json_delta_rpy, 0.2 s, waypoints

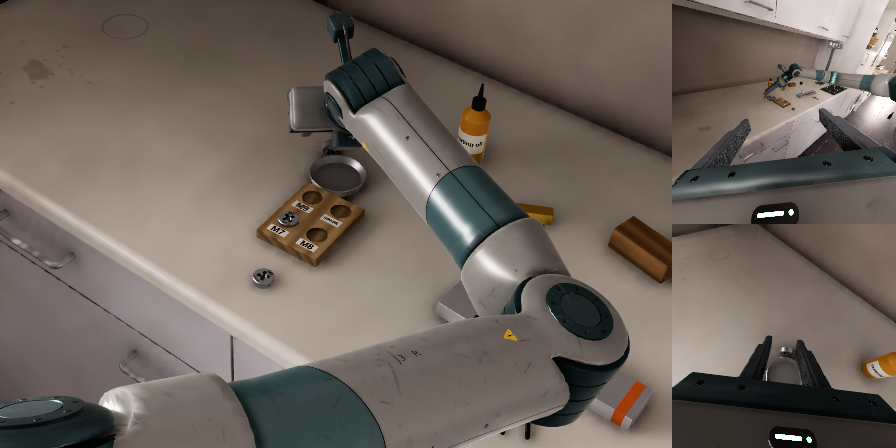R 735 -524 962, 70 1 -71, -1 -100 -3, 44. L 626 99 1196, -3 -96 -27, -96 -5 28, 128. Camera -245 -336 1727, 71 -15 -68, -15 -99 6

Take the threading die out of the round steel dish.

{"right": {"position": {"x": 1.6, "y": -7.8, "z": -4.8}, "rotation": {"roll": -0.9, "pitch": -8.1, "yaw": 5.6}}, "left": {"position": {"x": -0.1, "y": 0.1, "z": 0.0}, "rotation": {"roll": 0.0, "pitch": -0.1, "yaw": 0.0}}}
